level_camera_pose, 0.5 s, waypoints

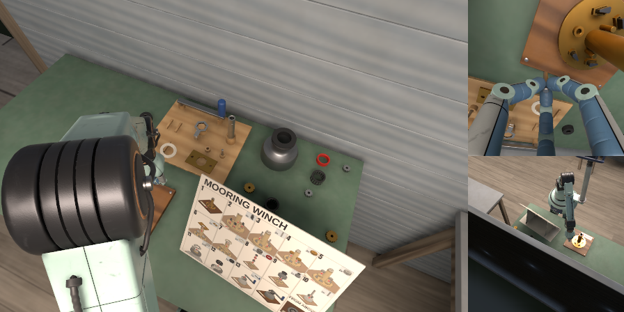R -216 737 355, -8 100 5, -86 -9 50, 3, tips 0 -9 146, 8 5 146, -9 6 146. Base. Camera 867, 3 86 51, 100 -4 0
R446684339492600505414491550003t500500500i500500500m500500500 B500500500

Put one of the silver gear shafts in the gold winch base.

R431690324488599505409487539000t500506497i493496495m507496496
